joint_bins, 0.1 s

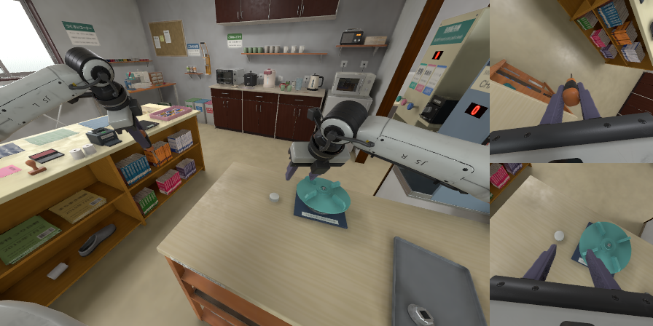R joints 94 13 -85 81 -109 76 47, 605 27 203, 46 19 -87, 38 -93 0, 66. L joints 110 79 -88 93 -106 92 146, 500 560 279, 39 27 -88, 60 65 47, 28. Torso joints 364. Base. Camera 152 34 532, 77 32 -56, 38 -92 0

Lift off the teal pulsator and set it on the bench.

126 129 127 120 126 125 127 132 128 128 128 128 128 128 128 37 128 128 128 128
